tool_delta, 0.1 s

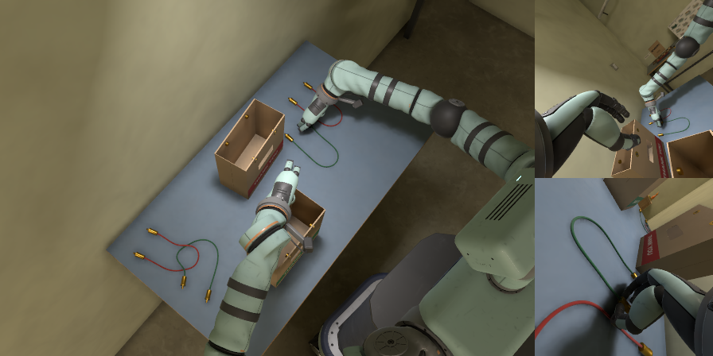R 119 1311 725, -15 98 15, -72 0 -70, 4, tips 15 27 91, 15 50 91, 5 37 63. L 51 997 411, 10 90 41, -22 43 -88, 32, tips 12 -17 105, 18 -62 105, 4 -62 105. Base. Camera 1310, 0 92 39, 100 0 0

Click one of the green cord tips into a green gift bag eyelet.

R500500501500500500501t501501498i500498499m500500500 L500500500500500500501t500500500i500500500m500500500
